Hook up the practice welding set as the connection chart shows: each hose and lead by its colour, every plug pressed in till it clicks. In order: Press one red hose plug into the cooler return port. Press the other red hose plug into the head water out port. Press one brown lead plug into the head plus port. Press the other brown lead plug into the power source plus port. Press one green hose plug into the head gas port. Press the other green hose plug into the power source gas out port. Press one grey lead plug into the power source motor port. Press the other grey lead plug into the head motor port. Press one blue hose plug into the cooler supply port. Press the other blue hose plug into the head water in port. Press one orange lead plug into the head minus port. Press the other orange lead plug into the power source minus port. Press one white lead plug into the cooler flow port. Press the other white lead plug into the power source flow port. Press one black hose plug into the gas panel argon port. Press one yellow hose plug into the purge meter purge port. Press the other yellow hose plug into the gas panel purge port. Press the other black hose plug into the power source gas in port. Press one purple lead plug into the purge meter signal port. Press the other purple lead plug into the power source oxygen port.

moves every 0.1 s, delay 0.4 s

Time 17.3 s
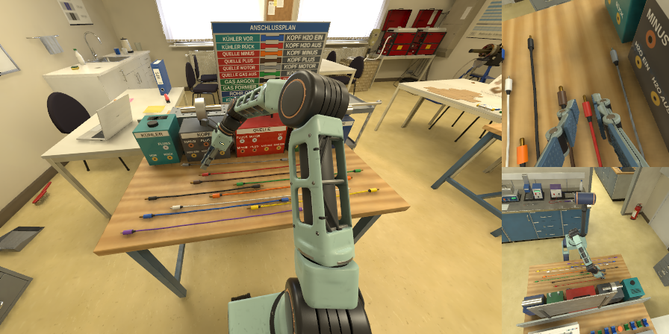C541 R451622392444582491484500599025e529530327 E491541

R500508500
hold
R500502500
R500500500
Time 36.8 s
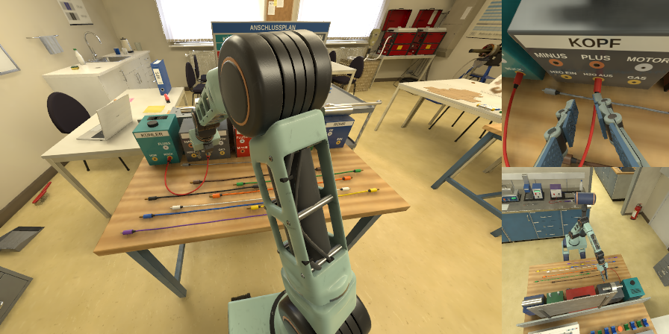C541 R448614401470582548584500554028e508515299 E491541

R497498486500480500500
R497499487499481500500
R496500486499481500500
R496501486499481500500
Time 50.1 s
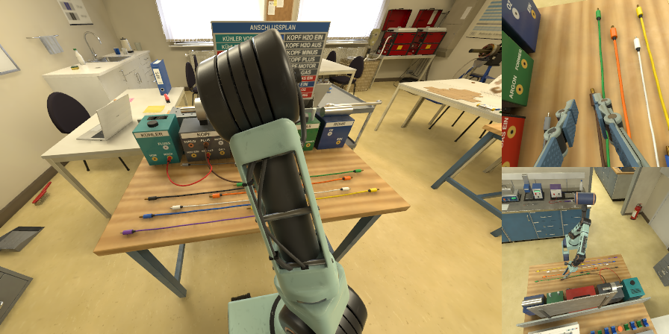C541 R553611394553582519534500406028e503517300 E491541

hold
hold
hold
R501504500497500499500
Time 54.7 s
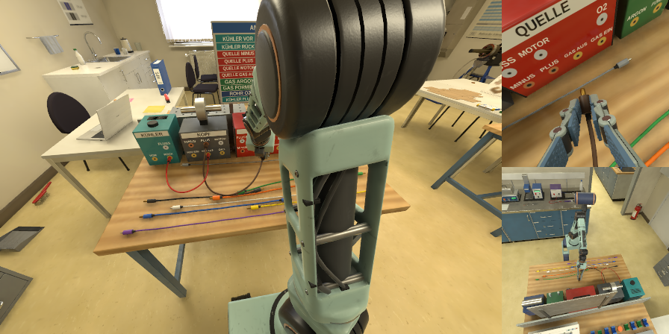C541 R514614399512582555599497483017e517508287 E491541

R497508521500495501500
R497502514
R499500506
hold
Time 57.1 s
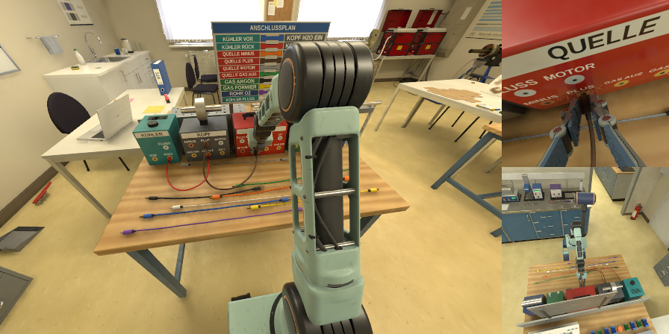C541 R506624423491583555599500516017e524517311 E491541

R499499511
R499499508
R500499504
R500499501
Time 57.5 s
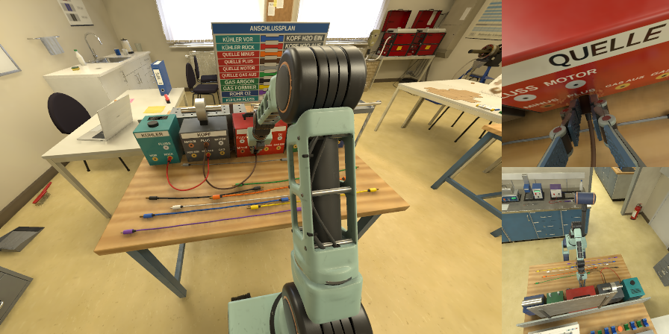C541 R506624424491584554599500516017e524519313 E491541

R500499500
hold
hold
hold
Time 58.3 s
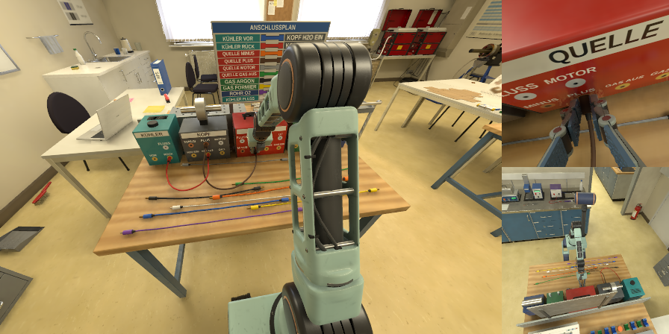C541 R506624423491582556599500516017e524518311 E491541

R500499501500500500508
hold
hold
R500501499
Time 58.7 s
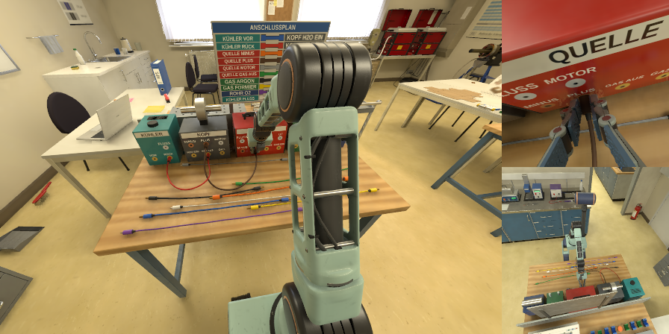C541 R506624423491582556599500516017e524518311 E491541

R501496496
R501489491
R501481484501497500500
R500478479501492500500
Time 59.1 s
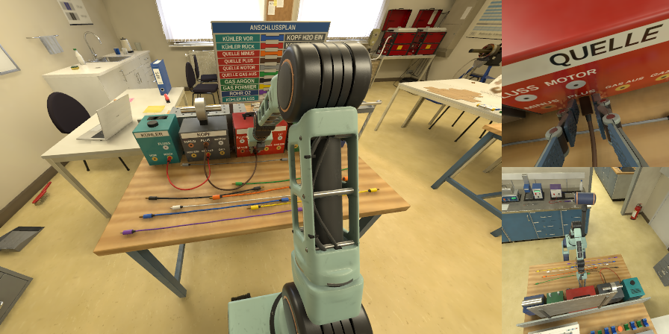C541 R506624423491582556599500516025e524518311 E491541

R499480479500487500500
R497486482500483500500
R495491483500481500500
R494494483500481500500
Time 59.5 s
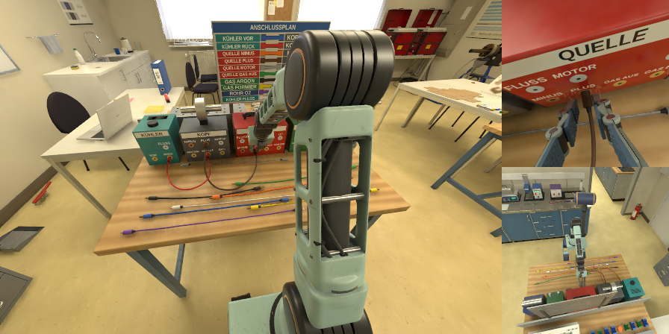C541 R507618418489581557598500520025e526515306 E491541

R492497482500480500500
R491499482500480500500
R491500482500481501500
R490500482500481501500
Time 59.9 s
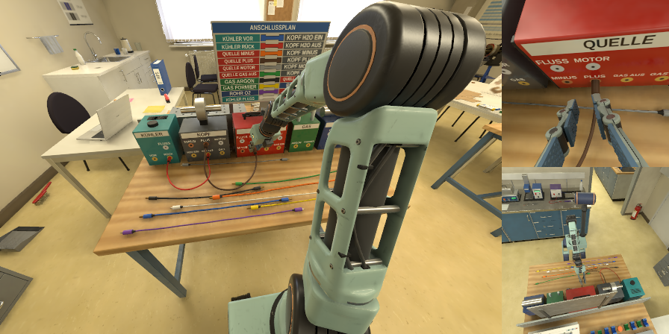C541 R505612410475581553590500543025e536511299 E491541

R491500482500481501500
R491500482500481501500
R491499482500480501500
R491498482500481500500
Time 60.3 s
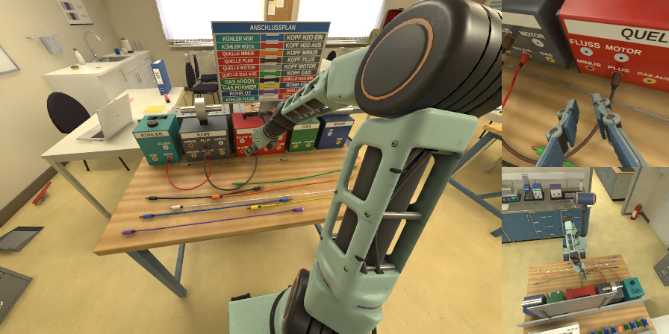C541 R502612402461581544574499567025e544511296 E491541

R491499481500481500500
R491500481500481501500
R492500482499481501500
R491500482499481501500
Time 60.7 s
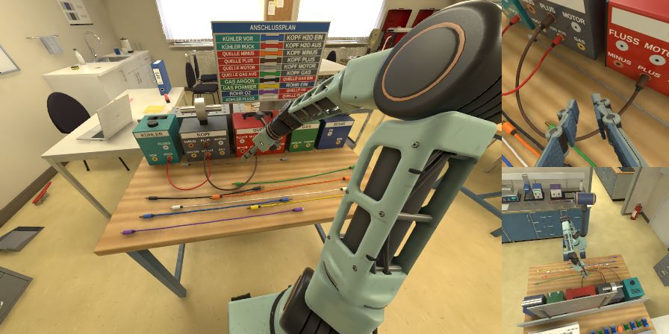C541 R498611394449580532552500585025e550512297 E491541

R491501482500481500500
R492504482500481500500
R493508484499482501500
R494513488499483501500
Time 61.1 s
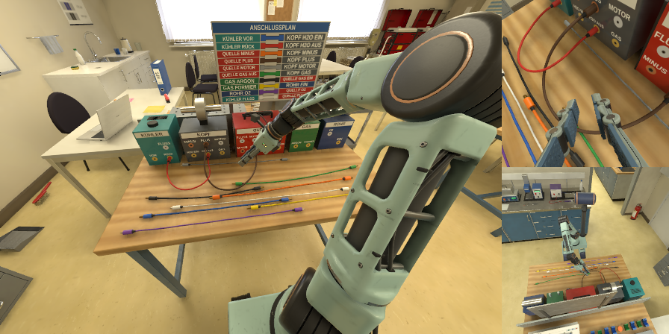C541 R494611387442580518530500596025e554514298 E491541

R496516492500487501500
R498518496500492500500
R499513498
R500506500500499500500
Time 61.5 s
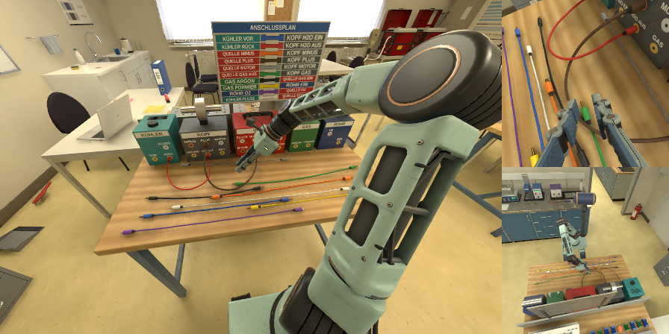C541 R491613379439579499499500600025e558517303 E491541

hold
hold
R498500500
R492503499
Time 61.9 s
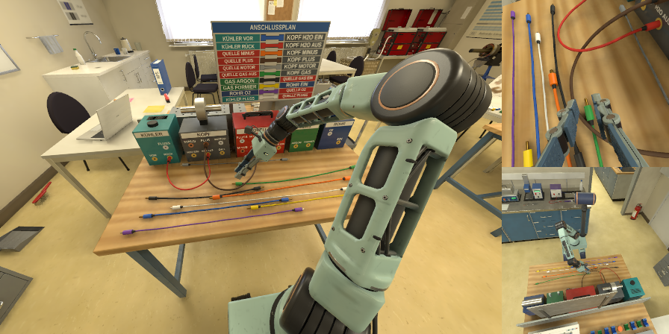C541 R490619377439579493488500599025e560522309 E491541

R483506498
R475509496
R471511496500500501500
R475515496
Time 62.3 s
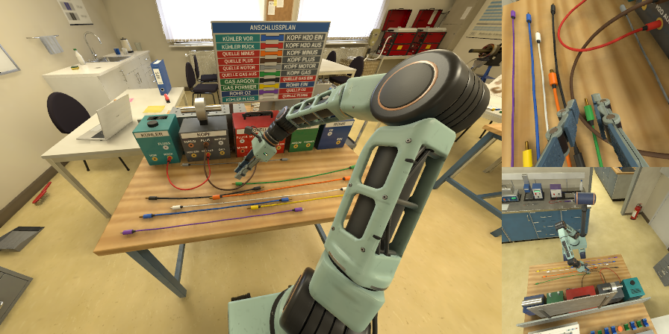C541 R489619377439579493488500599025e561522310 E491541

R483518498
R492517499
R497514500
R501510500
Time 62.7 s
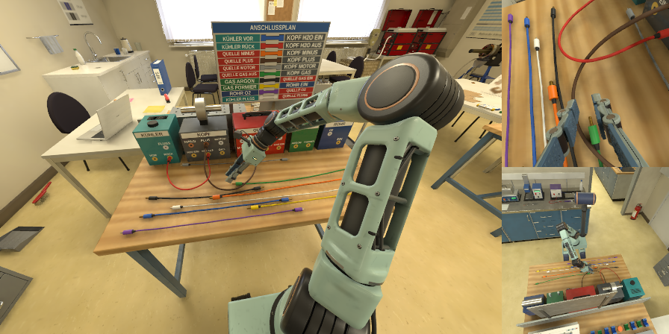C541 R478624375438578492488500599025e558523313 E491541

R502507500
R505503501
R508501501
R511500501
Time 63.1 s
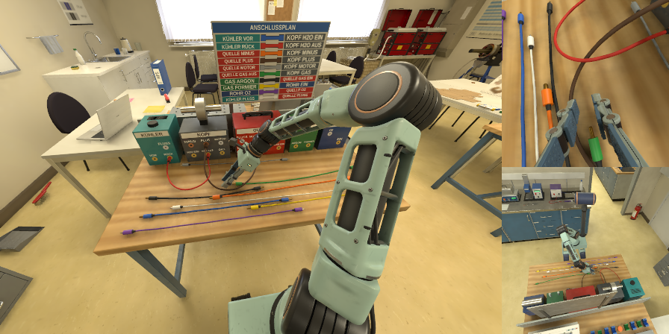C541 R475631375438578492488500599025e557526318 E491541

R514500501
R515500502
R515500502
R515500502
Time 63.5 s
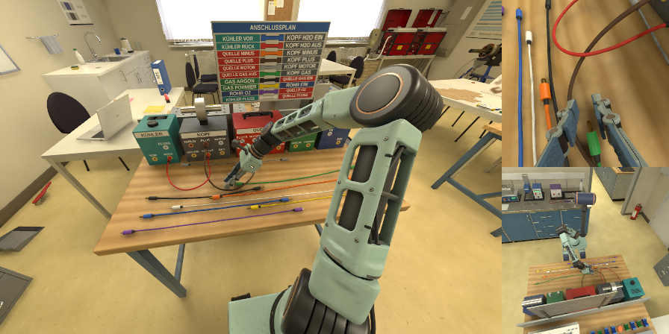C541 R477632375438578492488500599025e559527318 E491541

R516500502
R515500501
R513500501
R507500501
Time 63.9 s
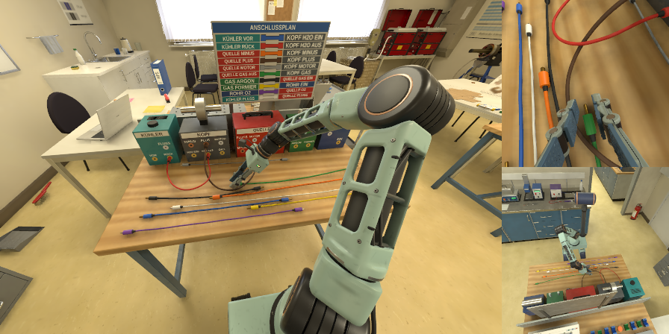C541 R484632376438578493488500599025e561527317 E491541

hold
hold
R500501500500500500475
hold
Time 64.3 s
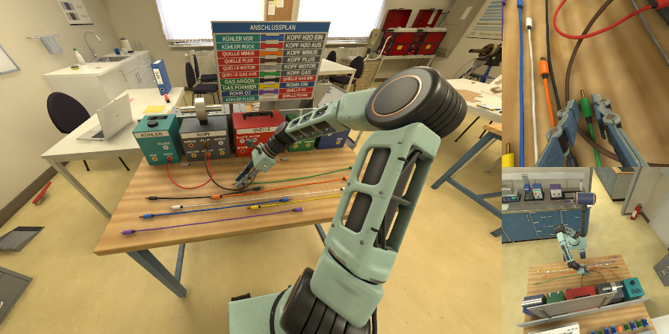C541 R490632377438578493488500599025e564527315 E491541

hold
hold
hold
hold
R500498500
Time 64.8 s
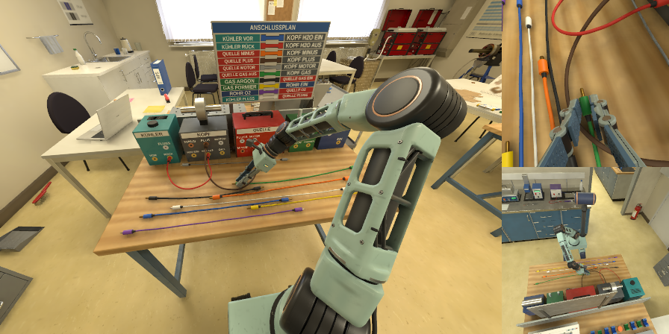C541 R490632377438578493488500599015e564528315 E491541

R500491500
R499483500500501500500
R496478502500505499500
R493476504500510499500
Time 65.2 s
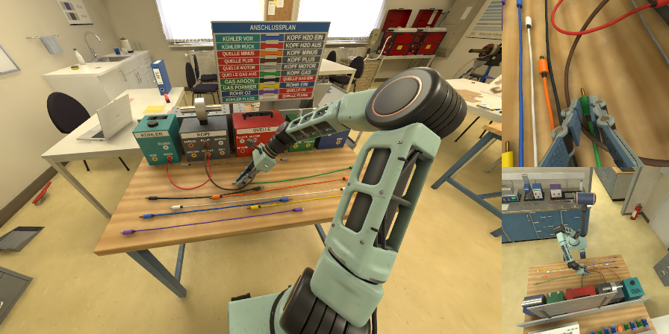C541 R490632377438578493488500599014e564528315 E491541

R492479505500514499500
R493483506500517499500
R492486507500518499500
R491487507500517499500
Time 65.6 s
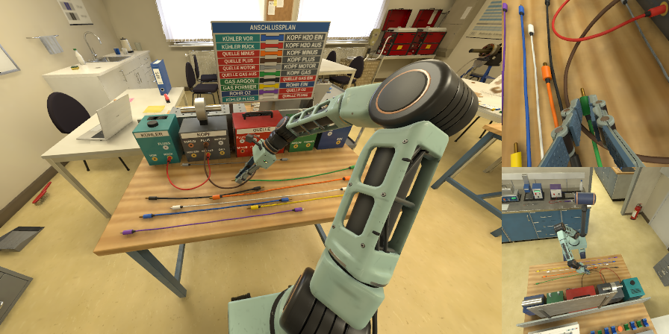C541 R489626377438578495491500600014e562524312 E491541

R490488507500517499500
R490488507500518499500
R489489508499518499500
R489490508499518499500
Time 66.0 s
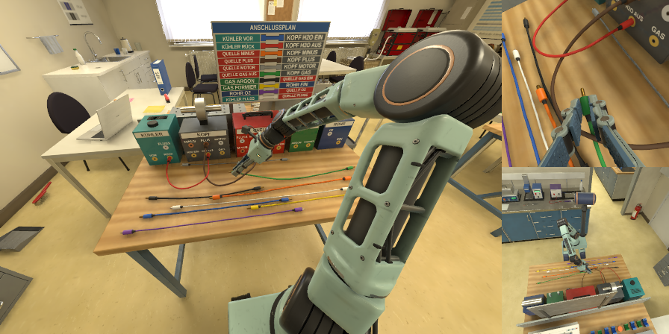C541 R486618380440580509515500599014e556516303 E491541

R489491509500518499500
R489491509500518499500
R488492509499517499500
R488492509499517499500
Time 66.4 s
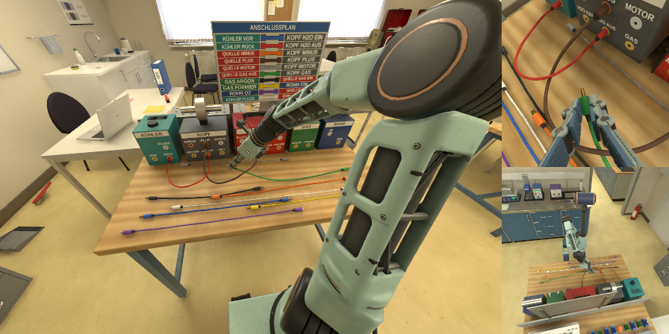C541 R482613383446581524541500591014e547511296 E491541

R488492509499518499500
R487492509499518499500
R487493509499518499500
R488495509499519499500
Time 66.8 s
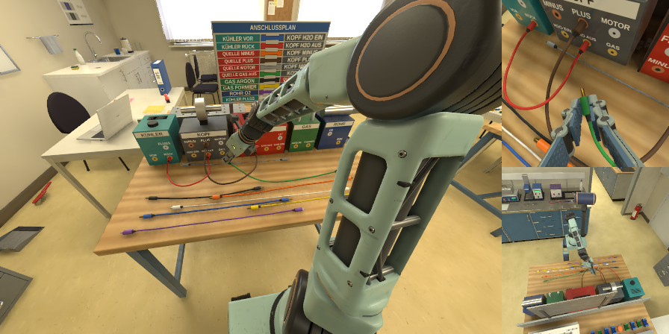C541 R477610387455582536563501578014e538508291 E491541

R488500509499519500500
R489505509499518500500
R494511506499518500500
R499515503499518500500
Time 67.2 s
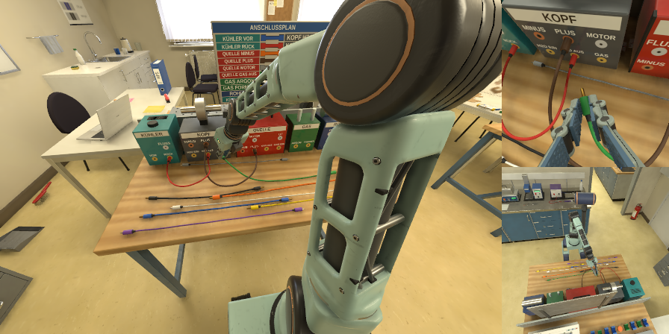C541 R471607391467583544581500559014e530508289 E491541

R500523504499516500500
R499531508499513500500
R498531517500508500500
R496525523500503500500
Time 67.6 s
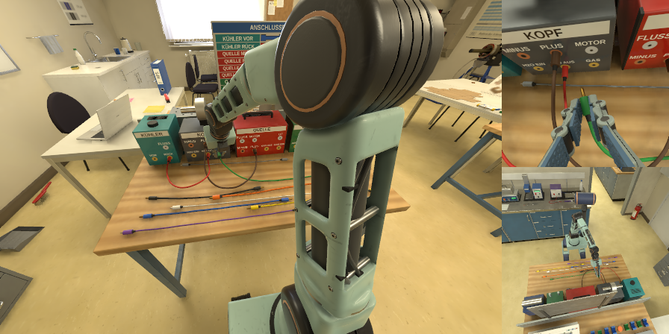C541 R467609394481585550594500535014e521509292 E491541

R497515522
R498505518
R499499510
hold
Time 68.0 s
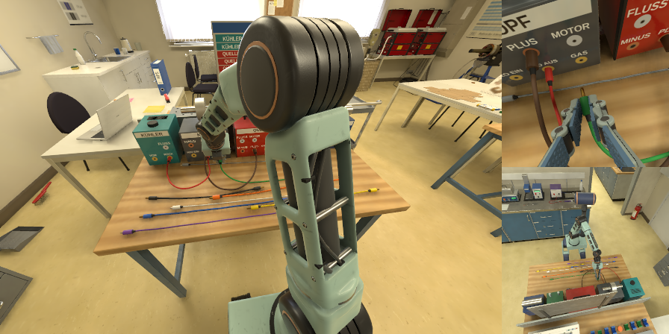C541 R467620398491585552599500517014e512513298 E491541

hold
hold
hold
hold
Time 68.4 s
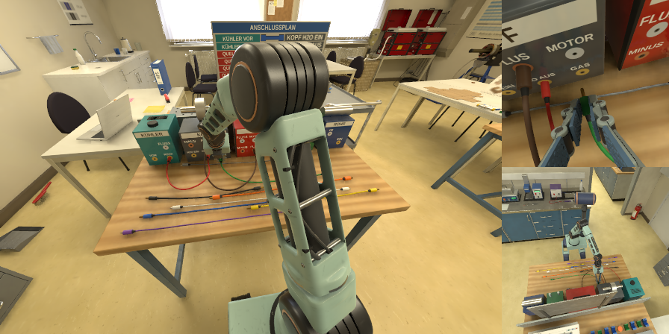C541 R465624406491585552599500516014e510517305 E491541

hold
R501501503
R503501506
R503501508501500500500
R502500509
R501500509
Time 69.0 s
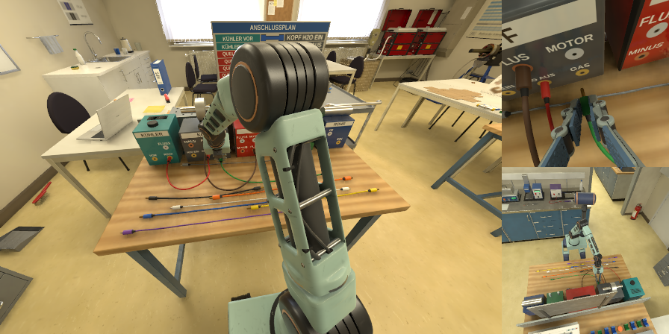C541 R465624406491585552599500516014e510517305 E491541

R499501509
R499500510
R499499510
R499500509
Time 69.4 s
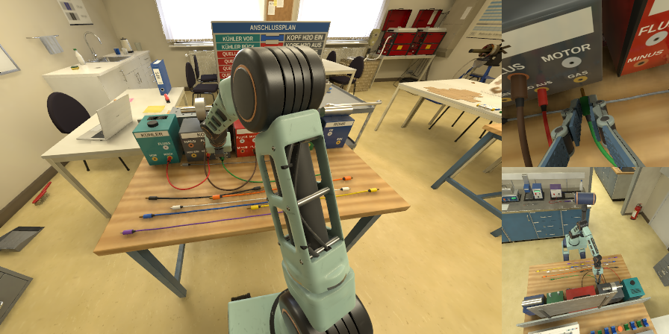C541 R466625410491585552599500516014e510518307 E491541

R498500509
R498500511
R498500512
R499500509
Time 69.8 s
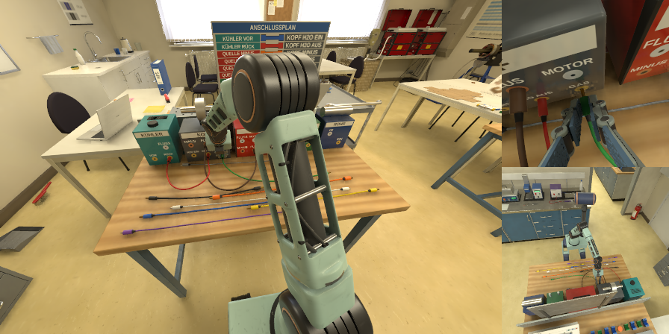C541 R466625414491585552599500516014e510520310 E491541

R499499507
R499499506
R499499505
R499499504
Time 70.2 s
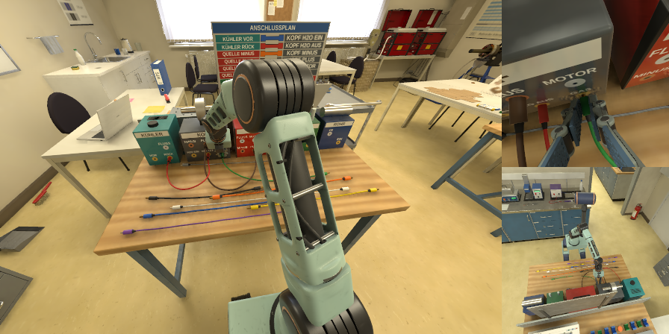C541 R465625416492586551599500516014e509522313 E491541

hold
hold
R500499504501500500510
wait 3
R500500498502500500500
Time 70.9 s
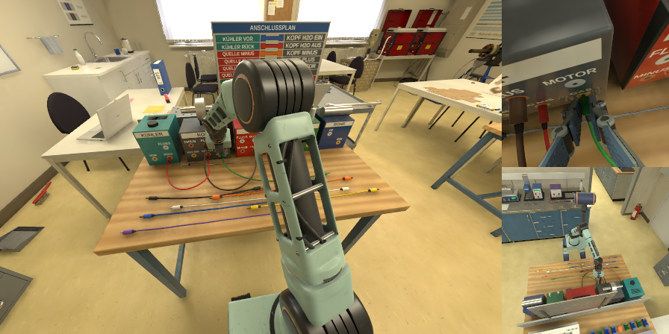C541 R465625416492585551599500516014e509522313 E491541

R500501496503500501500
R499502494503500501500
R500503495502500500500
R500502496502500500500
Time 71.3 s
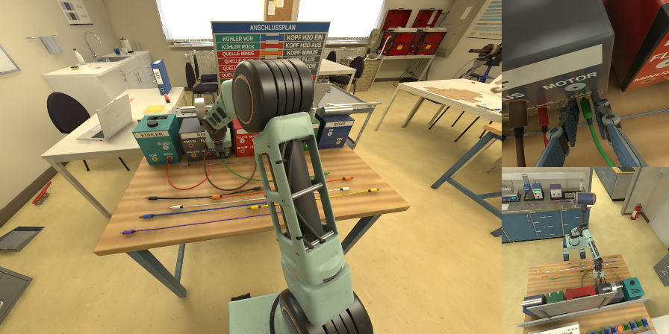C541 R465625417492585552599500516024e509522313 E491541

hold
hold
hold
hold
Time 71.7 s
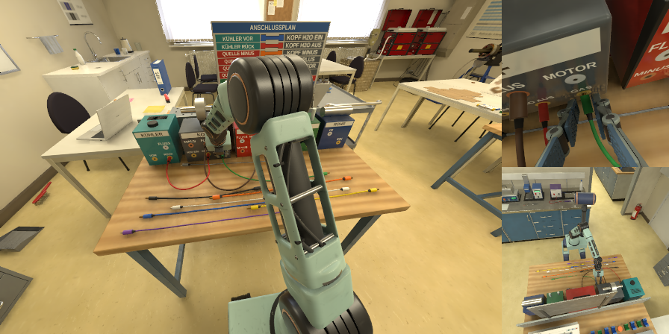C541 R465626415491583555599500516024e508521310 E491541

hold
R500500500500500500476
hold
hold
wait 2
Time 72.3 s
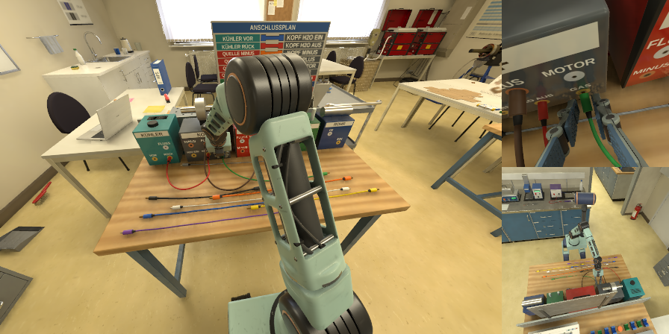C541 R465626415491582556599500516024e507520309 E491541

hold
hold
hold
R500500501499500500500
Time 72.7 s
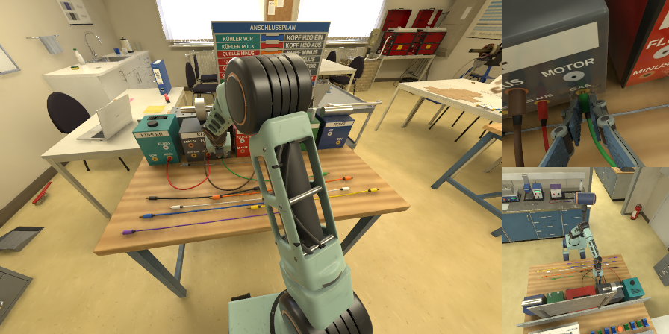C541 R465626415491582556599500516014e507520309 E491541

R499499502
R499500506499499500500
R498500510499499500500
R498499513
R497499514
R497500512
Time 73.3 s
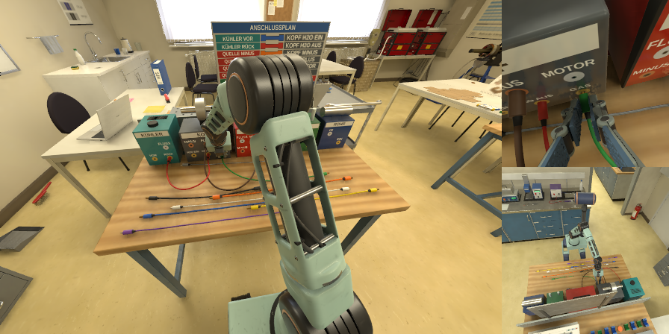C541 R465626415491583555599500516014e508521310 E491541

R497501512
hold
R498501513
hold
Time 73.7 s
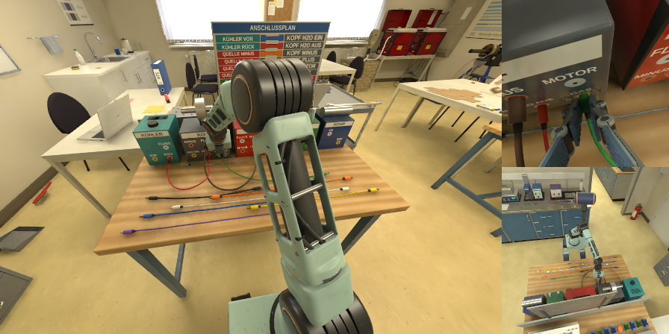C541 R465626416491585553599500517014e509522313 E491541

R498500512
R498500510
R498500508
R499500504
R499500502
R499500501
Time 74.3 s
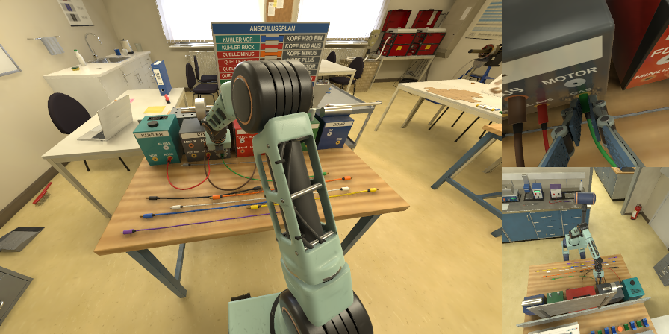C541 R465626417492585552599500517014e509522314 E491541

hold
hold
R499500501501500500511
hold
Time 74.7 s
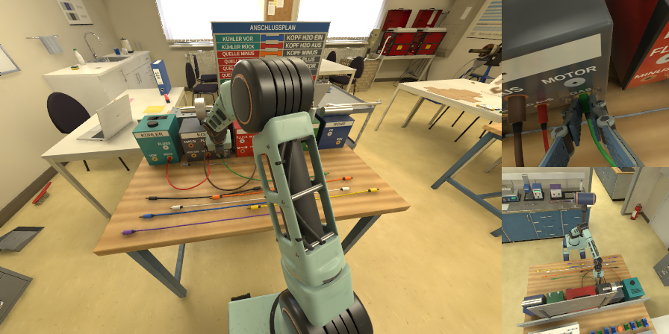C541 R465626416491584553599500517014e509522312 E491541

hold
hold
R501496498
R501489493
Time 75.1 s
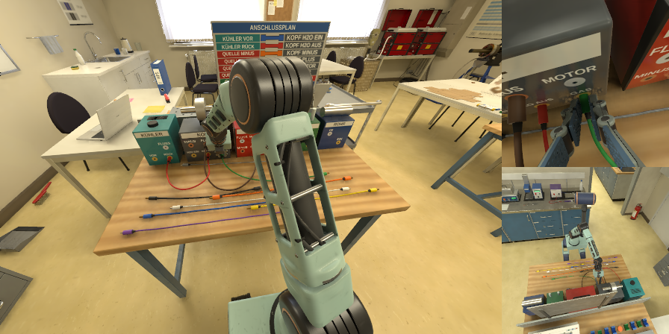C541 R465626416491584554599500517018e508522312 E491541

R502479486
R503469479
R507462475
R512460472499502500500
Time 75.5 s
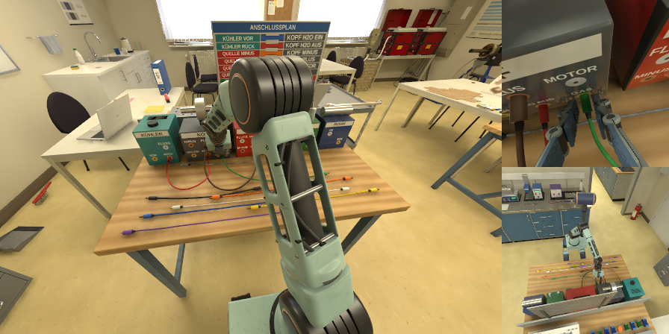C541 R465624415491583554599500517025e509521311 E491541

R523468476499506500500
R537481483500512500500
R547493490500516500500
R549499494500518500500
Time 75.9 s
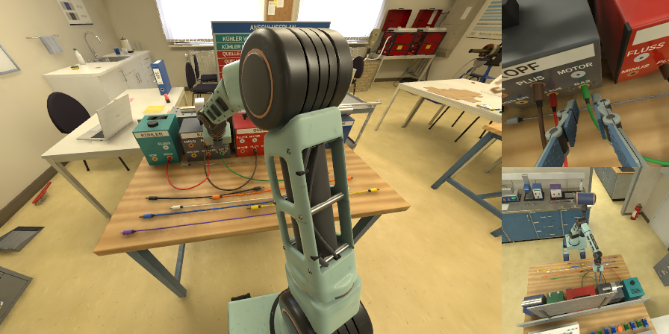C541 R468610406491583555599500516025e513514301 E491541

R548502495499519499500
R548503495499519499500
R548502495500519500500
R548502496500519500500
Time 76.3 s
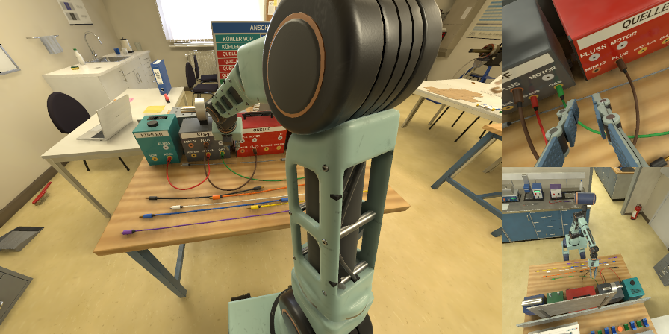C541 R484603400500583556600501498025e519508289 E491541

R548502495500519499500
R548502495500519499500
R548501495500519499500
R548502495500519500500
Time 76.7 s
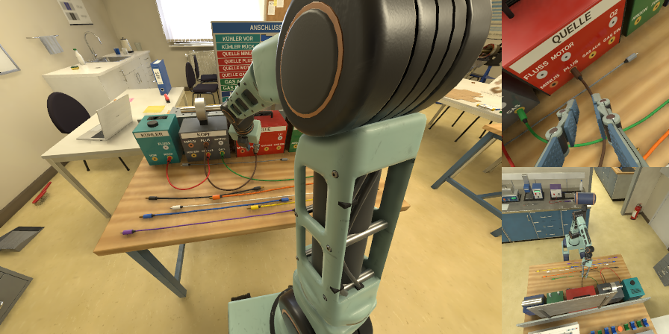C541 R505604398516583553595501470025e521507286 E491541

R547502495500519500500
R547502495500518499500
R548502495500518499500
R548502495500519499500
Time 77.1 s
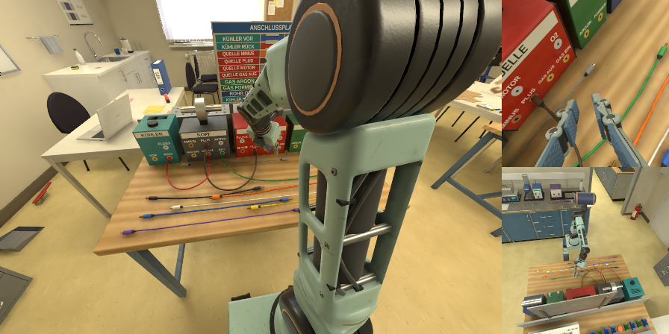C541 R526605396531583547583500445025e523507286 E491541

R547501495500519499500
R548501495500519500500
R548501494500518500500
R548501494500518499500
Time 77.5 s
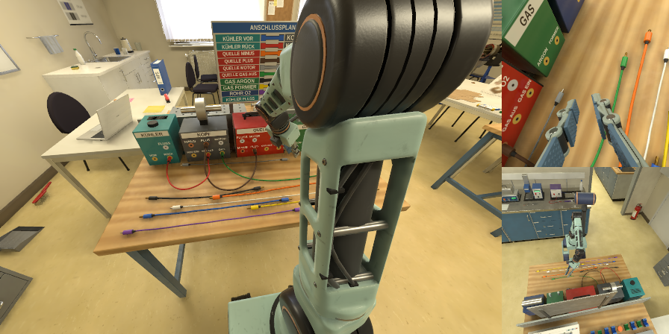C541 R547605394543583536565500424025e524508289 E491541

R545506495501517499500
R539514496500513499500
R528519497500508499500
R514520499
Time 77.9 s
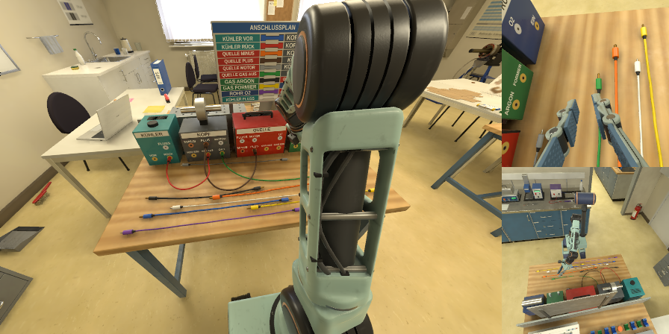C541 R567606392551583523541500409025e525510295 E491541

R504514499
R500506499500500500500
hold
hold
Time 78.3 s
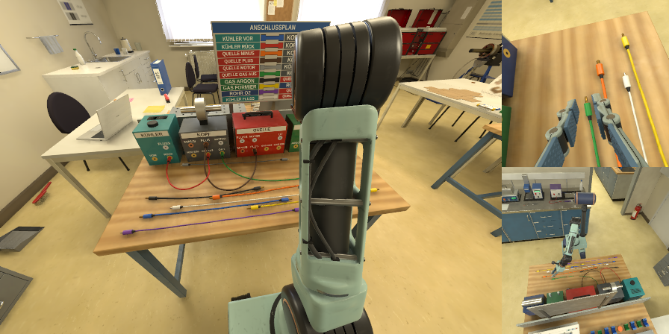C541 R582612391555582514525500403025e526513304 E491541

hold
R500506502501500499500
R500514503501501499500
R500522505501503497500
R500525505501503496500
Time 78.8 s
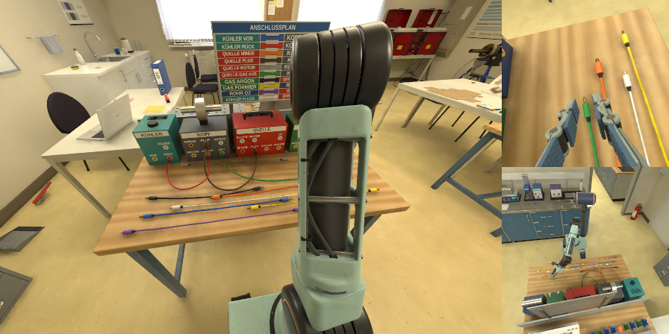C541 R583615390555582514525500403025e526514305 E491541

R499524504
R500520502500501499500
R500516501
R499513501
